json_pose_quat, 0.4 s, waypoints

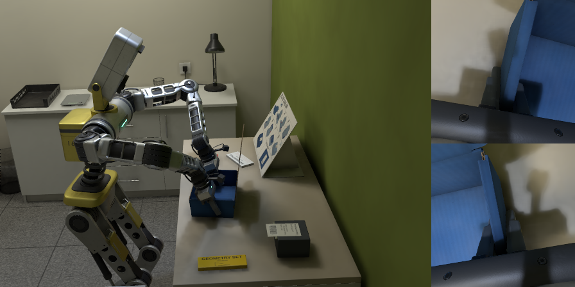R 483 -108 30, 42 0 -91, 2 -100 1, 9. L 470 137 23, 40 1 -92, 3 -100 0, 9. Base. Camera 683 -1720 1059, -11 90 -41, 99 11 -3
{"right": {"position": [0.483, -0.108, 0.030], "rotation": [0.000, 0.977, 0.012, 0.215], "gripper": 0.009}, "left": {"position": [0.470, 0.137, 0.023], "rotation": [0.003, -0.979, -0.015, -0.202], "gripper": 0.009}, "base": [0.000, 0.000, 0.000]}

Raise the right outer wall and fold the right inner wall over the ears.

{"right": {"position": [0.482, -0.113, 0.006], "rotation": [0.046, 0.976, 0.030, 0.211], "gripper": 0.007}, "left": {"position": [0.470, 0.144, 0.019], "rotation": [0.059, -0.976, -0.008, -0.208], "gripper": 0.025}}
